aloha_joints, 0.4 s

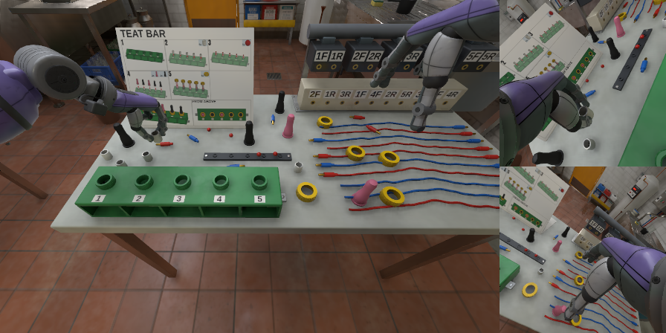R joints 121 66 -58 129 -102 97 -122, 453 -227 1083, 0 0 -100, 100 0 0, 96, tips 15 -12 123, 23 106 124, 6 106 125, -10 40 66. L joints 109 63 -80 97 83 -53 2, 579 250 908, 1 1 -100, -84 54 0, 16, tips 16 -31 124, 24 -61 125, 6 -62 125, -10 -41 58. Torso joints 370. Base. Head 0 50. Camera 181 0 1245, 64 0 -77, 0 -100 0
[1.903, 1.091, -1.394, 1.701, 1.444, -0.931, 0.033, 0.17, 0.016, -0.031, 0.124, 0.024, -0.061, 0.125, 0.006, -0.062, 0.125, -0.010, -0.041, 0.058, 2.107, 1.159, -1.004, 2.249, -1.785, 1.693, -2.136, 1.00, 0.015, -0.012, 0.123, 0.023, 0.106, 0.124, 0.006, 0.106, 0.125, -0.010, 0.040, 0.066, 0.370, 0.000, 0.000, 0.000, 0.000, 0.871]

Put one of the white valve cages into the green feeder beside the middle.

[1.931, 1.075, -1.380, 1.962, 1.438, -0.989, 0.104, 0.01, 0.016, -0.043, 0.120, 0.023, -0.055, 0.123, 0.006, -0.055, 0.123, -0.010, -0.041, 0.056, 2.108, 1.160, -1.004, 2.250, -1.784, 1.694, -2.136, 1.00, 0.015, -0.012, 0.123, 0.023, 0.106, 0.124, 0.005, 0.106, 0.125, -0.010, 0.040, 0.066, 0.370, 0.000, 0.000, 0.000, 0.000, 0.871]
